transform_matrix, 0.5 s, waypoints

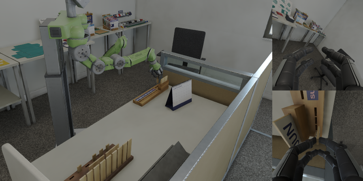R 712 113 111, 41 14 -90, -68 70 -20, 1, tips 18 -7 147, 18 9 147, -18 6 145, -18 -5 146. L 422 484 331, 11 98 -15, 82 0 58, 20, tips 19 18 147, 18 -18 147, -18 -18 147, -18 18 147. Base. Camera 230 -1612 939, 14 86 -48, 99 -14 4
right matrix: -0.604 -0.681 0.414 0.712 -0.696 0.704 0.143 0.113 -0.389 -0.202 -0.899 0.111; gripper: 0.001; thumb: 0.018 -0.007 0.147; index: 0.018 0.009 0.147; middle: -0.018 0.006 0.145; ring: -0.018 -0.005 0.146
left matrix: -0.569 0.815 0.109 0.422 0.186 -0.001 0.982 0.484 0.801 0.579 -0.152 0.331; gripper: 0.020; thumb: 0.019 0.018 0.147; index: 0.018 -0.018 0.147; middle: -0.018 -0.018 0.147; ring: -0.018 0.018 0.147
base: 0.000 0.000 0.000

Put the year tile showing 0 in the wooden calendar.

right matrix: -0.601 -0.680 0.420 0.726 -0.693 0.706 0.150 0.112 -0.399 -0.201 -0.895 0.096; gripper: 0.000; thumb: 0.018 0.006 0.141; index: 0.018 -0.011 0.137; middle: -0.018 -0.009 0.138; ring: -0.018 0.011 0.138
left matrix: -0.570 0.815 0.108 0.422 0.185 -0.002 0.983 0.483 0.801 0.580 -0.150 0.332; index: 0.018 -0.018 0.146; ring: -0.018 0.019 0.147
